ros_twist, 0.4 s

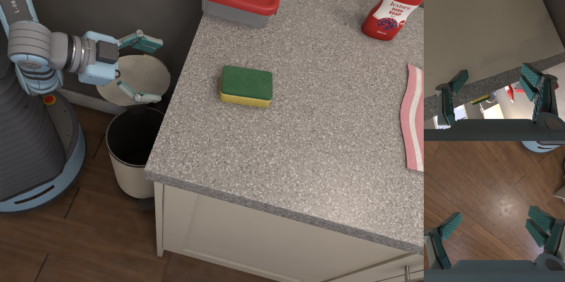R 521 -388 726, 0 0 -100, 0 100 0, 120. L 449 388 873, 23 85 -48, -86 41 32, 101. Camera 874 183 1432, -36 35 -87, 52 85 13

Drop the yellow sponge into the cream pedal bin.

right_twist: {linear: {x: 0.000, y: 0.000, z: 0.000}, angular: {x: 0.00, y: 0.00, z: 0.00}}
right_gripper: {position: 0.120}
left_twist: {linear: {x: 0.164, y: -0.065, z: 0.182}, angular: {x: -0.12, y: -0.05, z: -0.26}}
left_gripper: {position: 0.113}
